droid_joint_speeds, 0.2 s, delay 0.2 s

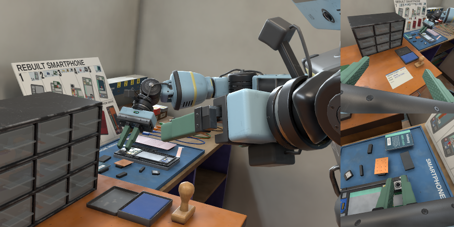R joints 106 37 -87 60 -52 60 -70, 664 -186 45, 14 72 -68, 98 -20 -1, 16. L joints 21 56 59 119 -67 91 -32, 371 445 289, 64 -64 -42, -74 -66 -13, 110. Torso joints 398. Base. Camera 340 923 419, 17 -96 -22, -97 -20 10

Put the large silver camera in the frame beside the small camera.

[0.00, 0.02, -0.01, 0.05, -0.02, -0.06, 0.06, 0.76, 0.00, 0.00, 0.00, 0.00, 0.00, 0.00, 0.00, 0.00, 0.000, 0.000, 0.000, 0.00]
